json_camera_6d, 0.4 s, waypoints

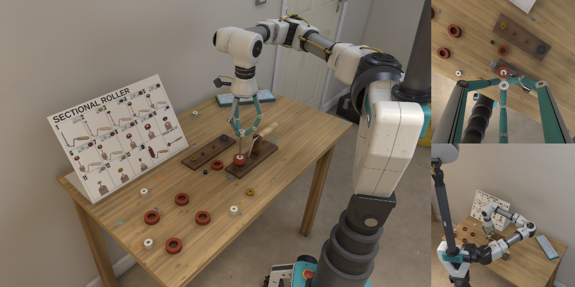R 85 -38 1074, 0 80 59, 67 -44 60, 18, tips 0 -13 198, 14 9 199, -13 8 199. Base. Camera 1555, 1 -80 -59
{"arm": {"position": [0.085, -0.038, 1.074], "rotation": [-0.738, -0.402, 0.541, 0.674, -0.437, 0.595], "gripper": 0.018, "thumb": [0.000, -0.013, 0.198], "index": [0.014, 0.009, 0.199], "middle": [-0.013, 0.008, 0.199]}, "base": [0.000, 0.000, 0.000]}

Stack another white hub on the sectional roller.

{"arm": {"position": [0.085, 0.002, 1.103], "rotation": [-0.738, -0.403, 0.541, 0.675, -0.435, 0.596], "gripper": 0.017, "thumb": [0.000, 0.007, 0.190], "index": [-0.016, -0.009, 0.184], "middle": [0.017, -0.009, 0.185]}, "base": [0.000, 0.000, 0.000]}
